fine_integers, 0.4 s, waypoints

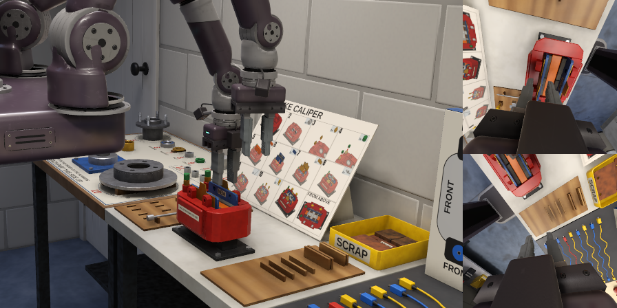R 394 -193 256, 1 0 -100, 94 -34 1, 28. L 443 -12 142, 0 0 -100, -100 0 0, 28. Base. Camera -314 -1185 557, 53 81 -25, 84 -54 4
39366,-19292,25614,25695,17972,95,2794,44254,-1151,14167,22240,-22179,0,2784,0,0,0

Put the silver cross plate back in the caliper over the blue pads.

39344,-19296,25631,25696,17973,102,2794,45000,1122,16705,23952,-20328,0,2784,-16,4,-1
